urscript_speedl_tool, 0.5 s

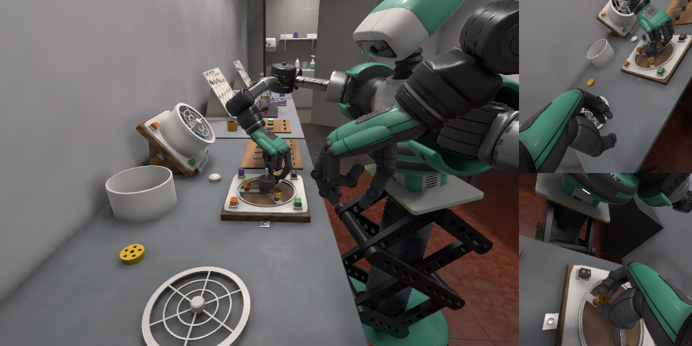R 44 330 681, 0 100 0, 87 0 -49, 13, tips 14 33 124, 24 62 125, 6 61 124, -10 40 60, -21 40 54. L 124 189 314, 0 100 1, 87 0 -49, 24, tips 15 -27 124, 24 -67 125, 6 -66 125, -10 -41 66, -21 -39 60. Camera 1237, -1 43 90, 100 1 0

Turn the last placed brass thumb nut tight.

speedl(in_tool([-0.002, -0.002, -0.001, 0.00, 0.00, 1.25]), a=5) # right
rq_move(210) # right
set_thumb([-0.008, -0.032, 0.010]) # right
set_index([0.003, 0.020, 0.006]) # right
set_middle([0.000, 0.015, 0.005]) # right
set_ring([0.000, 0.000, 0.004]) # right
set_little([-0.001, 0.000, 0.003]) # right
speedl(in_tool([0.000, 0.000, 0.000, 0.00, 0.00, 0.00]), a=5) # left
rq_move(190) # left
set_thumb([0.000, 0.000, 0.000]) # left
set_index([0.000, 0.000, 0.000]) # left
set_middle([0.000, 0.000, 0.000]) # left
set_ring([0.000, 0.000, 0.000]) # left
set_little([0.000, 0.000, 0.000]) # left
